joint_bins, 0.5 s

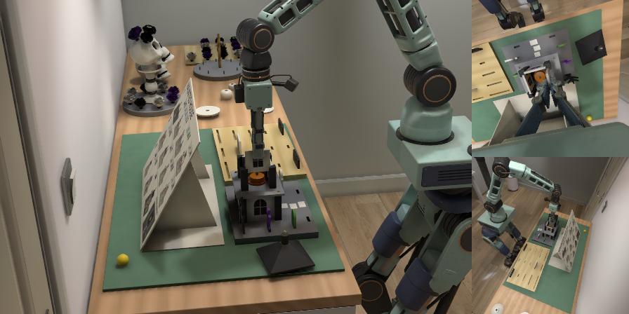R joints -2 21 19 98 -7 62 22, 488 146 206, 0 1 -100, -3 100 1, 4. Torso joints 382. Base. Camera 637 1653 918, -6 -90 -43, -100 8 -4

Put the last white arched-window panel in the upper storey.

127 133 127 134 126 117 130 0 128 128 128 128
